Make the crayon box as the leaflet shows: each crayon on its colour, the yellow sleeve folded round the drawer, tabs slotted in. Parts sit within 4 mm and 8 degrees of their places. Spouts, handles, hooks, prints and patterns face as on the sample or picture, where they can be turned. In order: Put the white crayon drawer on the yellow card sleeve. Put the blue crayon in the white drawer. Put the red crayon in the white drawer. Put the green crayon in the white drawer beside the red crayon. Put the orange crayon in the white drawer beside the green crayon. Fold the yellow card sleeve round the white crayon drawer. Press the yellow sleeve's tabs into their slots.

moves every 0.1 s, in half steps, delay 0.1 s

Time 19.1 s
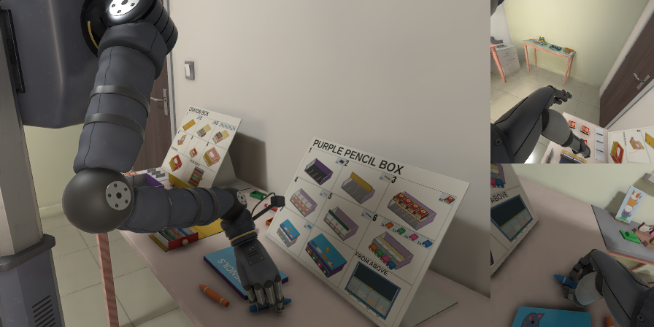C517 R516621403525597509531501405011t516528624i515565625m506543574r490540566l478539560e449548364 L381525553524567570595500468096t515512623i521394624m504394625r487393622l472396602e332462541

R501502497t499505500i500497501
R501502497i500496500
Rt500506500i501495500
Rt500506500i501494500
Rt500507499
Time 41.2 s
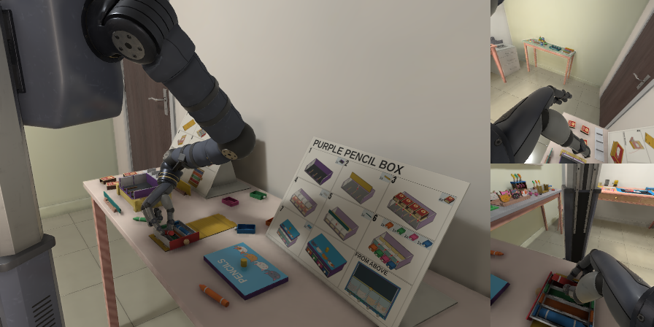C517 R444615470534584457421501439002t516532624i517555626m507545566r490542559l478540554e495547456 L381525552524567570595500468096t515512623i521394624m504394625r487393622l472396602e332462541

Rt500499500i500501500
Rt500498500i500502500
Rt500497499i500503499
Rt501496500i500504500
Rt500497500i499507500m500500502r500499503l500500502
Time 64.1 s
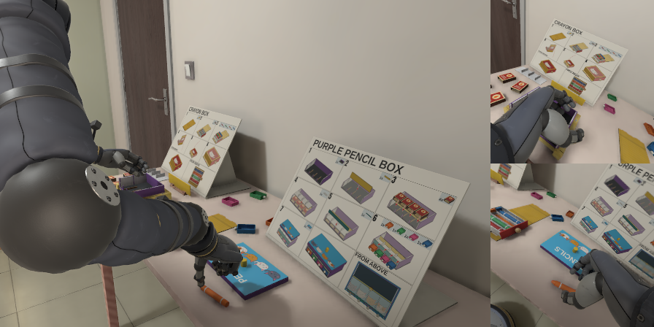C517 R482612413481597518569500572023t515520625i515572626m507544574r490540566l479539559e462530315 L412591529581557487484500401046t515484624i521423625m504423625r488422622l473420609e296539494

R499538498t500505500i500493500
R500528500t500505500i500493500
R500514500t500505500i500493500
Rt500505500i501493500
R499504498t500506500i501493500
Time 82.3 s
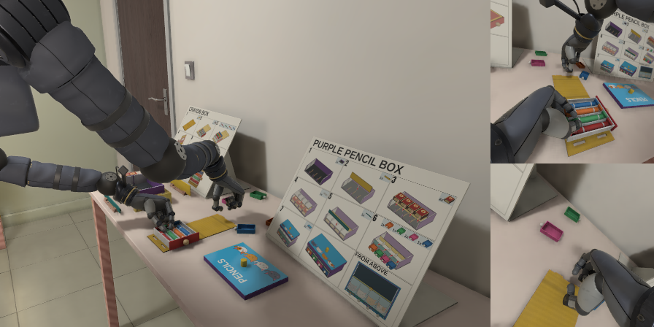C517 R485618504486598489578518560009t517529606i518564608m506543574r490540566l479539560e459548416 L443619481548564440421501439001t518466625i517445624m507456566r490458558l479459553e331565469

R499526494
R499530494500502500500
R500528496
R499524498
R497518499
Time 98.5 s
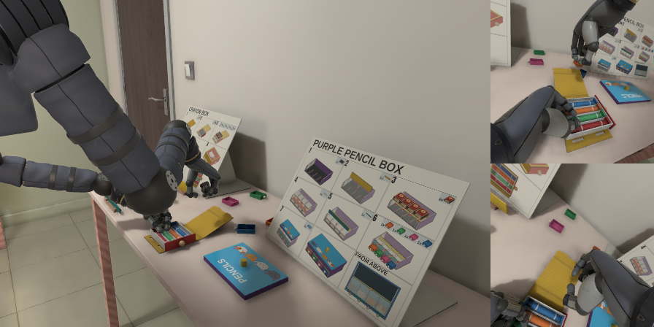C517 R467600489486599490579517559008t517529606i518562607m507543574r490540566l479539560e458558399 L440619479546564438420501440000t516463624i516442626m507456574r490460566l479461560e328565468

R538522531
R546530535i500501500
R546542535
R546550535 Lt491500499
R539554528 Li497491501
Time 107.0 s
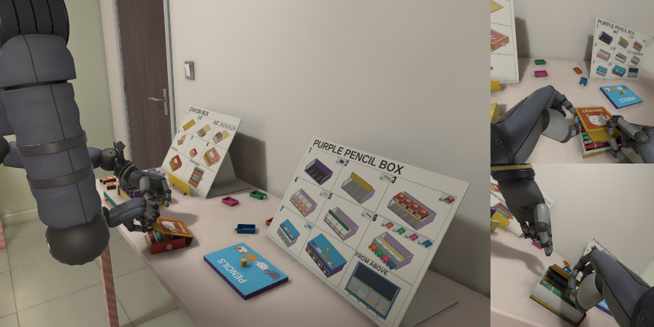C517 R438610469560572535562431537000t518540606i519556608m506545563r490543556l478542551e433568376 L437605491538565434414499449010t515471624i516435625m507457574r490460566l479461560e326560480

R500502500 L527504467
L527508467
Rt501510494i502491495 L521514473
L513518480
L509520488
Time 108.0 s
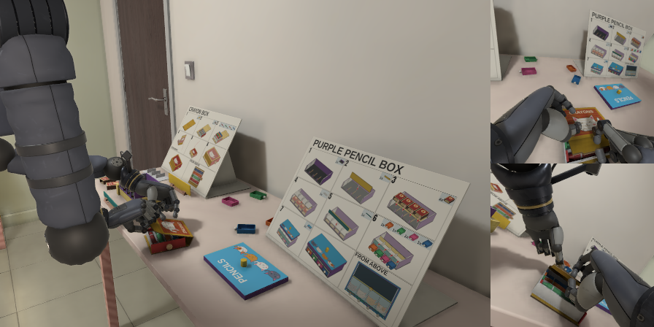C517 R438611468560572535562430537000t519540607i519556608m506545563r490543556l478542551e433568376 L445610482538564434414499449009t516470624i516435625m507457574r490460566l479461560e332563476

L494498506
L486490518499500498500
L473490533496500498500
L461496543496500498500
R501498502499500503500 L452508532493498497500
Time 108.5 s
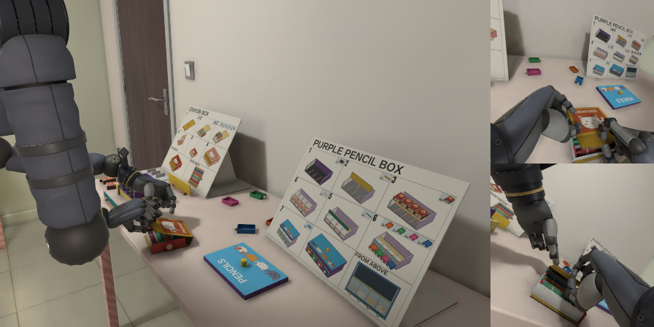C517 R438611468560572535562430537000t519540607i519556608m506545563r490543556l478542551e433568376 L441608486539563433414499449010t515471624i516435625m507457574r490460566l479461560e330562477

R502494503498500504500 L443522503492498495500
R504488502497500507500 L445528476491498494500
R506484501495500508500 L460524459492498495500
R508486502495500508500 L481518455
R508488502497500507500 L503514456497500499500
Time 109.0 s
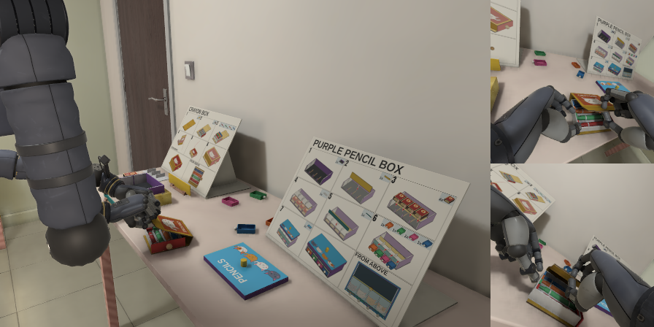C517 R439608469556576533565435538000t519541606i520556608m506545563r490543556l478542551e434568375 L428614483543557430415499448010t515471624i516435625m507457574r490460566l479461560e320562472

R506492501499500506500 L512514467499500498500
R503496501 L508518483
R500498500498500501500 L503518493
R500500500
hold
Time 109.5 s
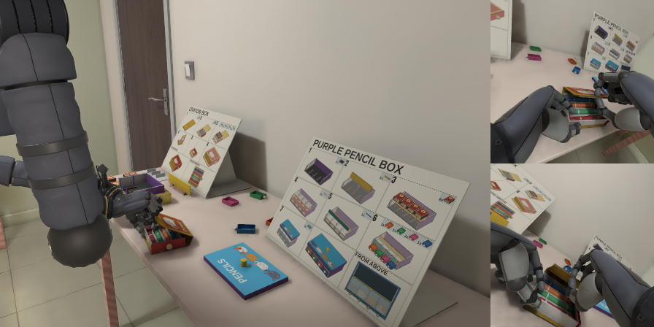C517 R440606469554578532567437539000t519541606i520556608m506545563r490543556l478542551e435568374 L429618477543556429415500448010t515471624i516435625m507457574r490460566l479461560e321564467

hold
L504500500
L511500498
L512500497
L511500498
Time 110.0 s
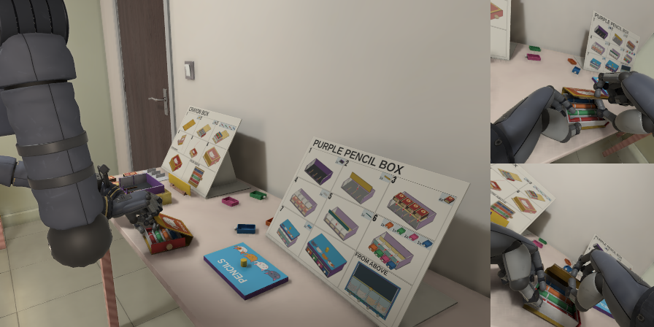C517 R440607469554578532567437539000t519541606i520556608m506545563r490543556l478542551e435568374 L431618477543556429415500448010t515471624i516435625m507457574r490460566l479461560e322564468

L509500499
L509500499
L512500500
L510500501
L507500500
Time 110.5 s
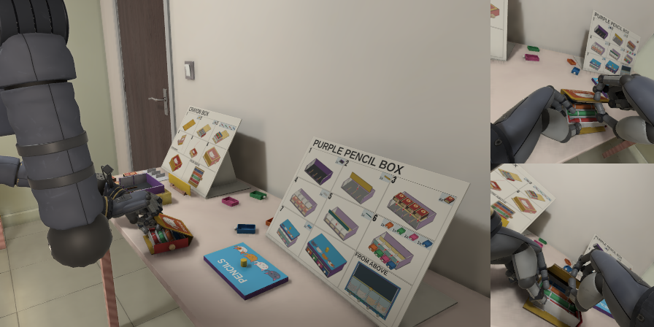C517 R440607469554578532567437539000t519541606i520556608m506545563r490543556l478542551e435568374 L433618477543556429415500448010t515471624i516435625m507457574r490460566l479461560e324565468

hold
hold
hold
L497496499500498500500
L494492499
L494486501
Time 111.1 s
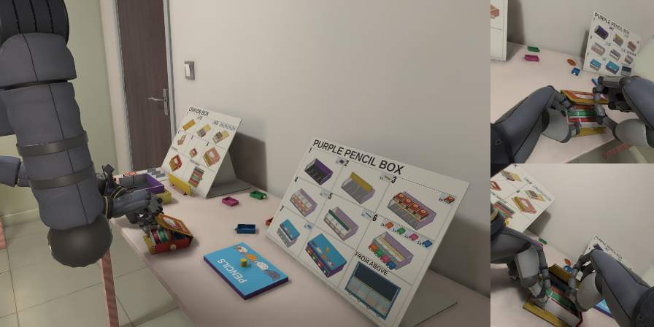C517 R440607469554578532567437539000t519541606i520556608m506545563r490543556l478542551e435568374 L434617477544556430415500447010t515471624i516435625m507457574r490460566l479461560e324565468

L496480505
L496480512504506502500
L496482524510512505500
L498480539513514506500
L502476548510512505500i499500500
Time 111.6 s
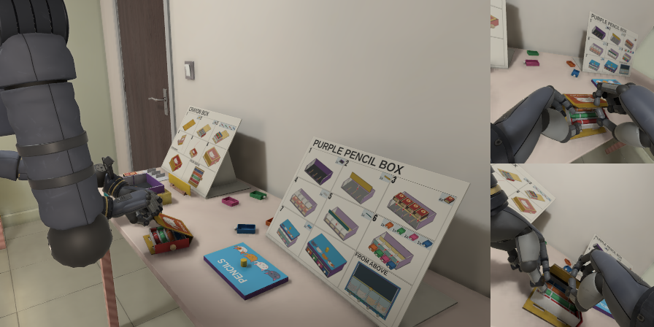C517 R440606469554578532567437539000t519541606i520556608m506545563r490543556l478542551e435568374 L432612481538561431413500452010t515471624i515436625m507457574r490460566l479461560e322563472

R497508499501500497500 L511472548505508504500
R494514499503500493500 L521468541
R493516497505500492500 L523472526
R493518497505500492500 L522480510
R495516496503500493500 L521490492e510498508
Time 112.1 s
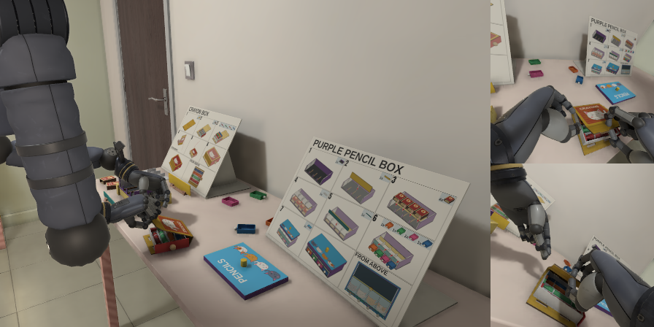C517 R439609469558574534564433537000t519541606i520556608m506545563r490543556l478542551e434568375 L436605491534564431410499456010t515471624i515435625m507457574r490460566l479461560e327560481

R496510498 L521498477
R499506498499500498500 L524502466
R500502500 L525504461
L520512468
L515518479
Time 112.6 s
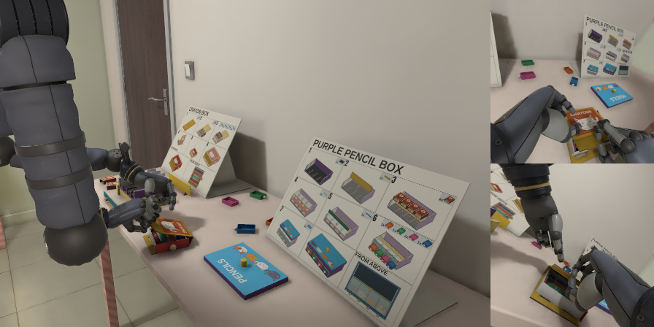C517 R438611468560572535562431537000t519541606i520556608m506545563r490543556l478542551e432569376 L442605484534564431410499456010t515471624i515435625m507457574r490460566l479461560e330561480

L509520485
L505516490
R500502500 L502510496
hold
Rt500510493i501492495
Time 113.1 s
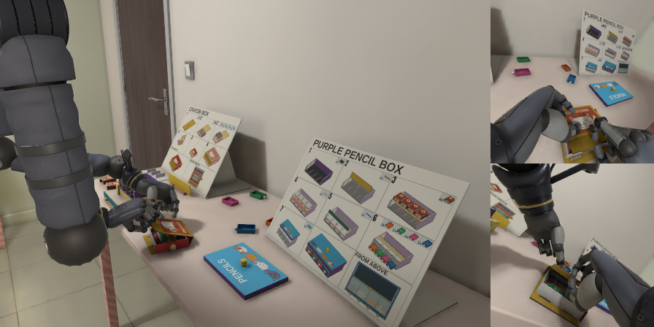C517 R438611468560572535562431537000t519541606i520556608m506545563r490543556l478542551e432569376 L444609480534564431410499456010t515471624i515435625m507457574r490460566l479461560e333562478

hold
Rt500508495i500494497
Rt500502499i500497499
R500500500t500499500i501500500
Rt501498500i501502500
Rt500497500i500503500
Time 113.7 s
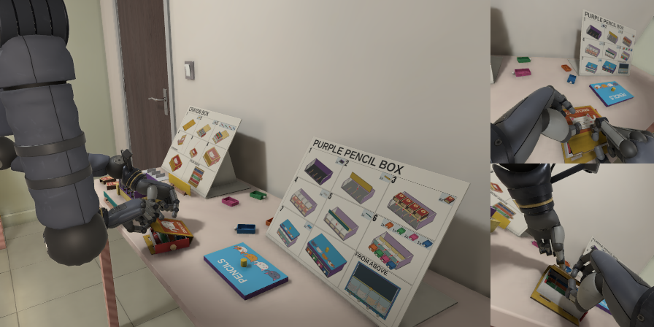C517 R438611468560572535562431537000t518539607i520557608m506545563r490543556l478542551e432569376 L444609481534564431410499456010t515471624i515435625m507457574r490460566l479461560e333562478

Rt500496500i499504500
Rt499486499i498511500m500499505r500498504l500498503
Rt499487500m500499506l500499503
Rt499491501m500500506r500498507l501498506 Lt500500501
Rt499497500i499502500m500500506r500500504l500499504
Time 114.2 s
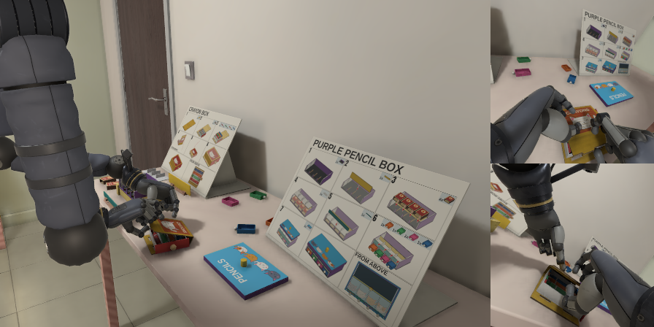C517 R438611469560572535562431537015t518526607i518568608m506544568r490541559l478541553e432569376 L444609481534564431410499456010t515471624i515435625m507457574r490460566l479461560e333562478

Rm500500505r500500504l500500503
R497498499m500499504l500500502 Lt499499500
R496494498r500500502
R488484491e504500495
R481470488r500499501l501500501
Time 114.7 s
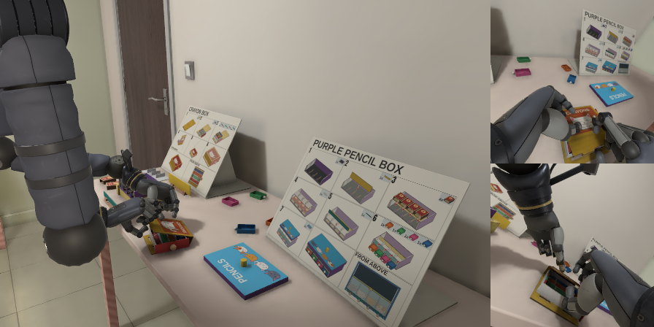C517 R438610468560572535562431537017t517524606i517569608m506543574r490541564l478540558e432569376 L444609481534564431410499456009t515470625i515435625m507457574r490460566l479461560e333562478

R482450490500500504500r500499501 Lt499500499
R489440490497500511500
R504456495495500522500l500499501 Lt499501499
R517482504494498532500 L500502500
R521500508494498536500 L496506498
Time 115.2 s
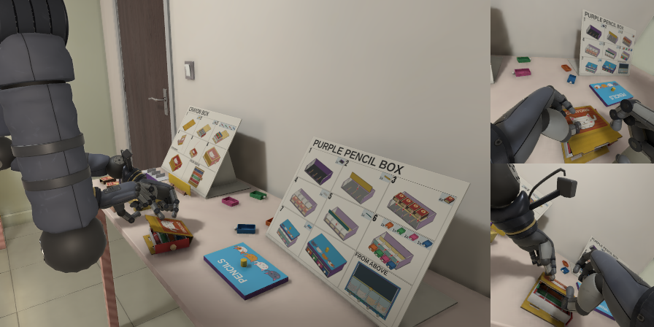C517 R435599466550580533570440539017t517524606i517569608m506543574r490540566l479539559e434568371 L444609481534564431410499456009t515470624i515435625m507457574r490460566l479461560e333562478

R523506507493498538500e524496492 L491510496
R523508507492498536500 L488512496503498501500t499501501
R524508509492498536500 L489512493
R523508507493500538500 L489512493500500500500
R525508506493500538500 L490512495
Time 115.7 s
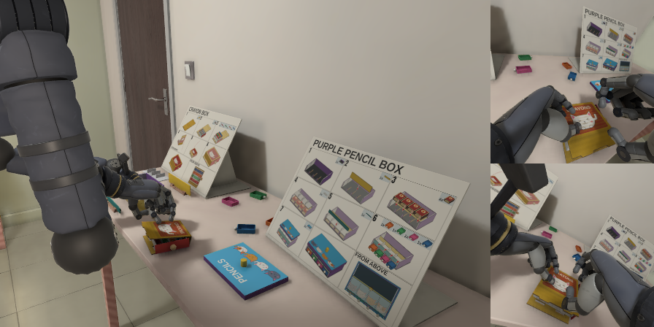C517 R439601468522594528584468543017t517524606i517569608m506543574r490540566l479539560e439567369 L442612480534565432411500455009t515471624i515435625m507457574r490460566l479461560e331563477

R523510507492498536500 L490510495
R521510508492498533500 L490508495
R515506505496498524500 L492504495
R508502502497500514500
R503500501500500507500e511496503
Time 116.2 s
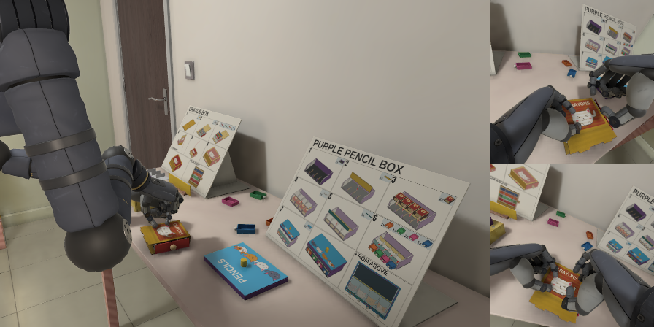C517 R444603469491597522589498545017t517524606i517569608m506543574r490540566l479539560e445566369 L439614478534565432411500455010t515471625i515435625m507457574r490460566l479461560e329563475

hold
R500500500500500500500 Lt500501500
hold
Ri500501500
Rt500496505i499508504m500501505r500500501
Rt500480514i499527508m498513524r499500512l501499505
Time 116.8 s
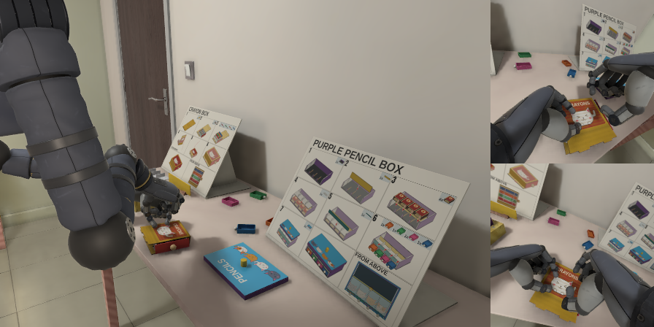C517 R444603469489597522589500545017t517524607i517570608m506543574r490540566l479539560e446566369 L439614478534565432411500455010t515471624i515435625m507457574r490460566l479461560e329563475

Rt500460512i502543506m497546540r497523541l499507529
Rt498451498i504542498m498577529r495565545l494541544
Rt496461488i505533491m500573507r498582525l488578524
Rt497479487i503518492l491577494
Rt500492493r502526492l496541482 Lt500500499
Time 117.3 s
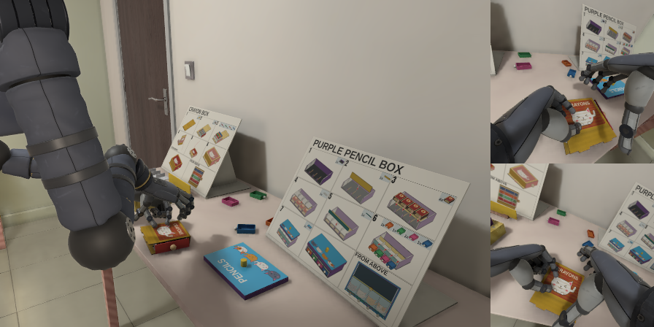C517 R444603469489597522589500545096t514469612i520625610m504623612r486610614l470597604e446566369 L439614478534565432411500455010t515471624i515435625m507457574r490460566l479461560e329563475

Rt501497496r501514493l502511491
R500502500t501502502i500495504m500496504r500501502l503497503
R504510502t500511509i500487510m500488510r500492508l503493507 Lt499500500
R509520504t500511509i500488510m500488510r500488509l502490509
R510524505500498500500t500511507i500488509m500488509r500487508l501490508 Lt499499501
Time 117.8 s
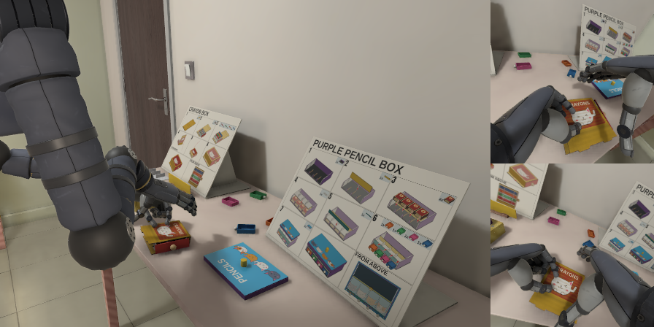C517 R445604470489597522589500545096t515468611i521624612m504625613r487624611l471617593e446566369 L439614478534565432411500455010t515471624i515435625m507457574r490460566l479461560e329563475

R509524504t500507504i500488508m500488508r500489506l500495504
R508522505i500493504m500494503r500495503l500495503
R507522503t500503502i500494503m500494503r500497502
R503520501t500505503
R500520500t500503501i500497501m500499500
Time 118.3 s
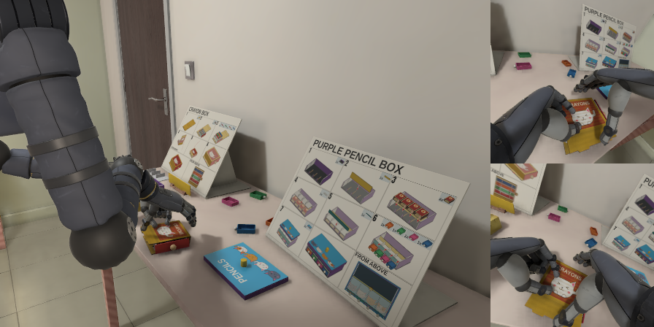C517 R447611471489597521589500546096t515480619i521609623m504610623r488610620l472606601e446566369 L439614478534565432411500455009t515470625i515435625m507457574r490460566l479461560e329563475

R500520500t500503501i500495502m500497501
R499518498t500503502i501500500m499500500 L497498499
R496516498501500497500t500506502i500498501m500498501 L496498498500498500500
R493516497501502494500t500513503i500495501m500497500 L496498498
R492516495505502492500t500501501i500503499m500501500l500499501 L494498499t500501500
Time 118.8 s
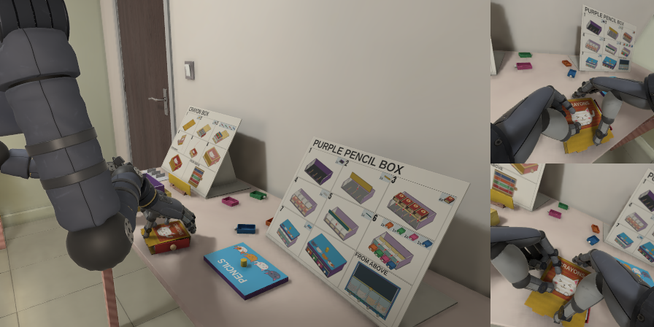C517 R447616471490597522589499546096t515486622i521604625m504607625r488609621l472605601e445566369 L439613478535565432411500454009t515470625i515435625m507457574r490460566l479461560e328563475

R493518493505502490500m500502500
R493518493504504488500i500504499m500502500l500500501 L498500501
R489516493504504488500l500501500
R492512495 L497498499
R498506497502500496500t499502501
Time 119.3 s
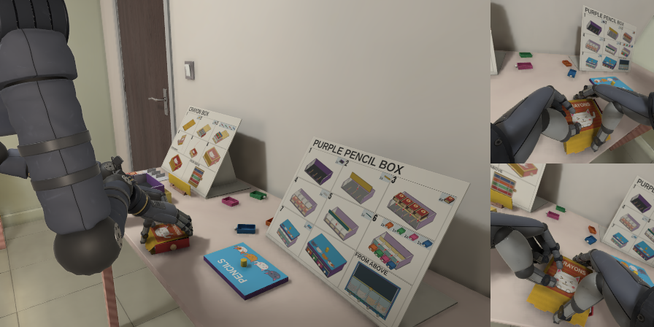C517 R445618469498597526590490543096t516485622i521607624m504608625r488609621l472605602e441567367 L438613478535565432411500454010t514471625i515435625m507457574r490460566l479461560e327563475

Rt499503501 L500500500
hold
hold
R500504500t499504501
Ri500498500m500499500
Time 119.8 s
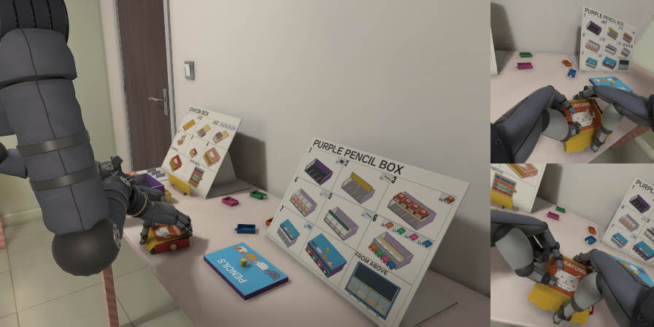C517 R445619469498596527590490543096t516485622i521608623m504608625r488609621l472605601e441567367 L438613478535565432411500454010t514471625i515435625m507457574r490460566l479461560e327563475

Rt499502501m500490501r500491501l500494504
R506502501m500488501r500488501l501491505e509498504
R506502501t499504501i500498501m500502500r500495501l500496502 L500502500
R506502501t499511504i500498501m500505500 L500504500
R506502501t499514504r500501500 L500506500
Rm500499500r500501500 L500506500
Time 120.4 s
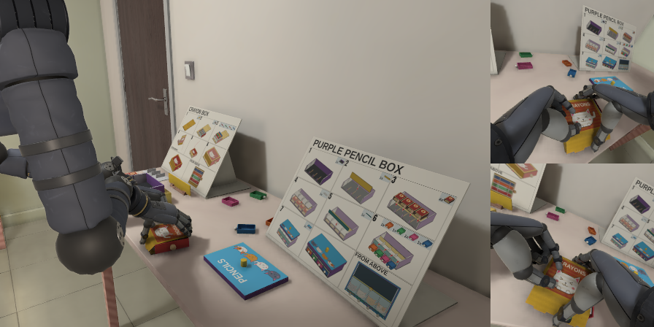C517 R445618470498596527589489543096t516482621i521604625m504605625r488602622l472599605e442567367 L438613478535565432411500454010t514471625i515435625m507457574r490460566l479461560e327563475

hold
Rm500499500 L500502500
L500502500
R499502498t497509503
R499502498501500497500
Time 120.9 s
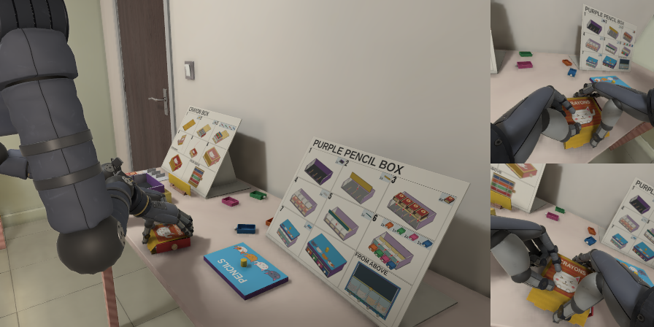C517 R446618470499596526589489543096t517485622i521605624m504605625r487604621l472599605e442567367 L438614478535565432411500454010t514471625i515435625m507457574r490460566l479461560e328563474

hold
hold
hold
hold
R500500500501500502500r501499500
